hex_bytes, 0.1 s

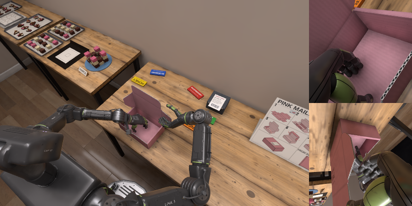R 1 795 528, -67 9 74, -35 84 -42, 63, tips 15 8 125, 21 86 126, 4 86 125, -13 86 122, -27 89 109. L -173 1023 562, -6 100 -2, -90 -6 -43, 55, tips 15 -14 124, 22 -86 125, 4 -80 126, -12 -81 121, -28 -83 110. Base. Camera 1842, -6 80 60, 100 8 0

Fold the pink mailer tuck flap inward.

80080080080080080056D8008008008008008008008008008008008008008008008008008008008008005A7800800800800800800800800800800800800800800800800800800
